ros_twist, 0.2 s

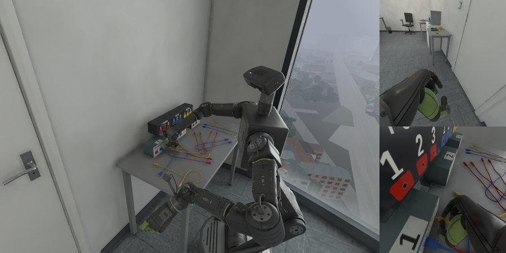R 575 -291 772, 46 2 -89, -41 -89 -22, 0, tips 18 35 106, 19 56 108, 6 44 64, -10 42 57, -21 42 51. L 475 427 901, 60 -22 -77, -35 -94 0, 11, tips 17 -28 106, 18 -66 108, 6 -43 74, -10 -40 66, -22 -39 60. Base. Camera 255 921 1609, 12 -88 -46, -99 -16 5

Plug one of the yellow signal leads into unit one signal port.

right_twist: {linear: {x: 0.005, y: 0.000, z: 0.004}, angular: {x: 0.00, y: 0.00, z: 0.00}}
right_gripper: {position: 0.000}
right_thumb: {thumb_x: 0.000, thumb_y: 0.000, thumb_z: 0.000}
right_index: {index_x: 0.000, index_y: 0.000, index_z: 0.000}
right_middle: {middle_x: 0.000, middle_y: 0.000, middle_z: 0.000}
right_ring: {ring_x: 0.000, ring_y: 0.000, ring_z: 0.000}
right_little: {little_x: 0.000, little_y: 0.000, little_z: 0.000}
left_twist: {linear: {x: 0.000, y: 0.000, z: 0.000}, angular: {x: 0.00, y: 0.00, z: 0.00}}
left_gripper: {position: 0.012}
left_thumb: {thumb_x: 0.000, thumb_y: 0.000, thumb_z: 0.000}
left_index: {index_x: 0.000, index_y: 0.000, index_z: 0.000}
left_middle: {middle_x: 0.000, middle_y: 0.000, middle_z: 0.000}
left_ring: {ring_x: 0.000, ring_y: 0.000, ring_z: 0.000}
left_little: {little_x: 0.000, little_y: 0.000, little_z: 0.000}
cmd_vel: {linear: {x: 0.000, y: 0.000}, angular: {z: 0.00}}
